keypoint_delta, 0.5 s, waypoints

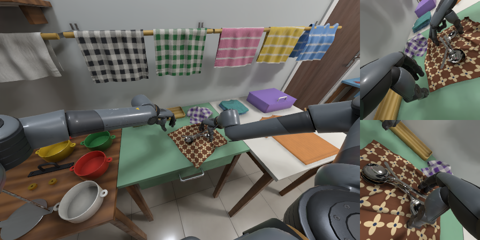R 154 522 495, -1 100 1, -39 -1 92, 83, tips 17 -2 124, 28 97 125, 6 98 125, -13 40 64. L -65 463 494, 4 100 5, -68 6 -73, 31, tips 17 -23 124, 26 -70 125, 6 -70 125, -13 -40 66. Base. Head -17 40. Camera 1319, 0 64 77, 100 0 0

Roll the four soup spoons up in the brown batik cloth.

R498501508496500506502500493t500504500i500498500m500497500r500501495 L500500500503500503497500497t500500500i500499500m500499500r500500500 B500500500
